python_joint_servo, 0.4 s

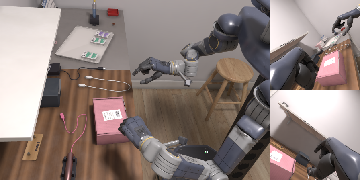R joints 73 42 -120 136 -44 -63 70, 452 -113 165, 80 8 -59, 59 5 81, 32, tips 15 14 124, 15 79 125, 6 43 74, -10 40 66, -21 39 60. L joints 31 37 -11 93 80 -94 -50, 514 161 157, 26 -53 -81, -35 73 -59, 0, tips 21 -44 80, 18 -46 124, 6 -44 75, -10 -40 67, -22 -39 60. Torso joints 464. Base. Camera 622 748 904, -13 -72 -68, -99 9 10
right.servo_j([1.279, 0.733, -2.088, 2.380, -0.768, -1.105, 1.229])
right.gripper.move(0.032)
right.move_thumb(0.015, 0.014, 0.124)
right.move_index(0.015, 0.079, 0.125)
right.move_middle(0.006, 0.043, 0.074)
right.move_ring(-0.010, 0.040, 0.066)
right.move_little(-0.021, 0.039, 0.060)
left.servo_j([0.544, 0.652, -0.198, 1.615, 1.396, -1.634, -0.877])
left.gripper.move(0.000)
left.move_thumb(0.021, -0.044, 0.080)
left.move_index(0.018, -0.046, 0.124)
left.move_middle(0.006, -0.044, 0.075)
left.move_ring(-0.010, -0.040, 0.067)
left.move_little(-0.022, -0.039, 0.060)
torso.move(0.464)
base.move(0.000, 0.000, 0.000)

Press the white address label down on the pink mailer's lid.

right.servo_j([1.278, 0.733, -2.087, 2.380, -0.768, -1.106, 1.228])
right.move_ring(-0.010, 0.041, 0.066)
left.servo_j([0.568, 0.673, -0.183, 1.609, 1.416, -1.672, -0.870])
left.move_thumb(0.021, -0.045, 0.080)
left.move_index(0.017, -0.048, 0.124)
left.move_little(-0.022, -0.038, 0.060)
